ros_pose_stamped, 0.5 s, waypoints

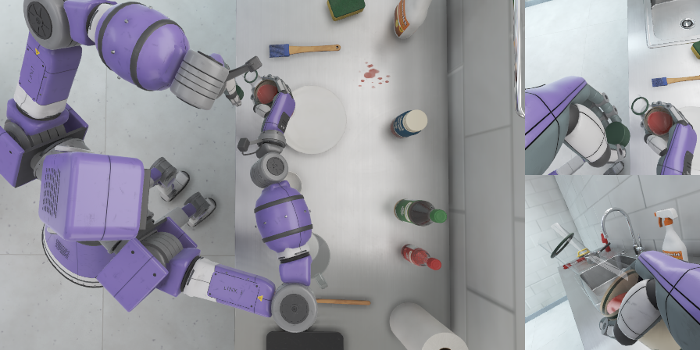R 509 -69 1112, 18 82 -54, 98 -8 20, 16, tips 15 28 122, 21 64 123, 5 54 123, -12 61 119. L 432 -67 1257, 0 -43 -90, -28 -87 41, 25, tips 14 -26 124, 24 -67 125, 6 -65 125, -10 -43 56. Camera 350 -255 2036, 1 3 -100, 71 -70 -2
right_pose: {position: {x: 0.5089, y: -0.0690, z: 1.1125}, orientation: {x: -0.612, y: -0.628, z: -0.406, w: 0.256}}
right_gripper: {position: 0.0164}
right_thumb: {thumb_x: 0.0152, thumb_y: 0.0277, thumb_z: 0.1219}
right_index: {index_x: 0.0205, index_y: 0.0640, index_z: 0.1226}
right_middle: {middle_x: 0.0046, middle_y: 0.0543, middle_z: 0.1230}
right_ring: {ring_x: -0.0122, ring_y: 0.0613, ring_z: 0.1190}
left_pose: {position: {x: 0.4324, y: -0.0672, z: 1.2573}, orientation: {x: 0.966, y: -0.138, z: 0.033, w: 0.216}}
left_gripper: {position: 0.0251}
left_thumb: {thumb_x: 0.0139, thumb_y: -0.0256, thumb_z: 0.1243}
left_index: {index_x: 0.0244, index_y: -0.0665, index_z: 0.1250}
left_middle: {middle_x: 0.0060, middle_y: -0.0650, middle_z: 0.1252}
left_ring: {ring_x: -0.0100, ring_y: -0.0428, ring_z: 0.0556}

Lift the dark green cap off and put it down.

right_pose: {position: {x: 0.5676, y: -0.1334, z: 1.1807}, orientation: {x: -0.551, y: -0.551, z: -0.523, w: 0.345}}
right_gripper: {position: 0.0012}
right_thumb: {thumb_x: 0.0180, thumb_y: 0.0558, thumb_z: 0.1129}
right_index: {index_x: 0.0202, index_y: 0.0518, index_z: 0.1193}
right_middle: {middle_x: 0.0049, middle_y: 0.0502, middle_z: 0.1215}
right_ring: {ring_x: -0.0116, ring_y: 0.0569, ring_z: 0.1176}
left_pose: {position: {x: 0.4186, y: -0.0980, z: 1.2102}, orientation: {x: 0.931, y: -0.322, z: 0.028, w: 0.168}}
left_gripper: {position: 0.0105}
left_thumb: {thumb_x: 0.0179, thumb_y: -0.0486, thumb_z: 0.1173}
left_index: {index_x: 0.0225, index_y: -0.0547, index_z: 0.1215}
left_middle: {middle_x: 0.0055, middle_y: -0.0534, middle_z: 0.1202}
left_ring: {ring_x: -0.0100, ring_y: -0.0428, ring_z: 0.0555}
